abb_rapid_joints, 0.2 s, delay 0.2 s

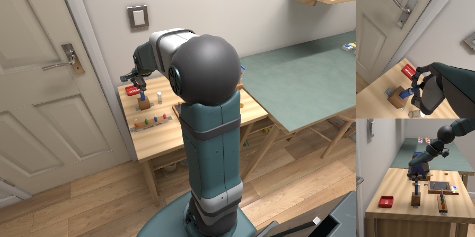R joints 6 12 107 24 0, 607 -47 931, 0 0 -100, 99 -11 0, 0, tips 12 40 105, 25 52 107, 7 44 72. Torso joints 474. Camera 6 132 1424, 56 -35 -75, -53 -85 0
MoveAbsJ [6.5,12.4,107.1,23.7,0.1], vmax, fine, tool0;
g_MoveTo 0.0;
Set_thumb [11.8,39.6,105.1];
Set_index [24.8,51.5,106.7];
Set_middle [6.6,43.8,71.8];
Set_torso [474.4];

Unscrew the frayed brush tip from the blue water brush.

MoveAbsJ [6.5,12.5,107.0,23.7,0.1], vmax, fine, tool0;
g_MoveTo 2.4;
Set_thumb [9.9,33.8,105.9];
Set_index [27.1,59.8,107.7];
Set_middle [6.6,43.7,71.8];
